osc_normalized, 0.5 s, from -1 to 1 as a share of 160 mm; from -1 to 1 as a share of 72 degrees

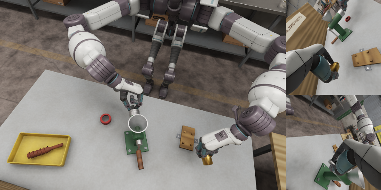R 827 -34 960, 37 19 -91, -47 88 0, 2, tips 22 43 152, 25 75 155, 8 56 79. L 924 335 930, 26 13 -96, -45 89 0, 16, tips 23 -33 153, 23 -83 154, 9 -56 78. Base. Camera 1186 70 1659, -53 -10 -84, -29 95 7

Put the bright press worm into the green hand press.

[-0.047, -0.032, 0.094, 0.000, 0.000, -0.004, 0.55, 0.000, -0.120, 0.000, -0.022, 0.106, -0.005, 0.000, -0.018, 0.054, -0.320, -0.520, 0.061, 0.007, -0.020, -0.005, 0.99, -0.005, 0.006, 0.000, 0.000, 0.000, 0.000, 0.000, 0.000, 0.000, 0.000, 0.000, 0.000]
